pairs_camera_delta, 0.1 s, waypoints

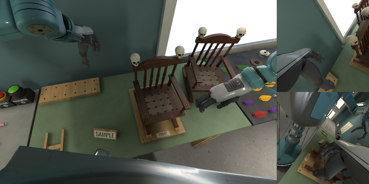R 259 54 462, 1 55 84, -100 7 -4, 53, tips 15 13 124, 24 80 126, 6 80 125. L -167 -128 462, 0 55 83, -12 83 -55, 75, tips 15 -2 125, 24 -92 125, 7 -92 125. Base. Camera 1459, 0 -55 -84

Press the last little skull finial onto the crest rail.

done
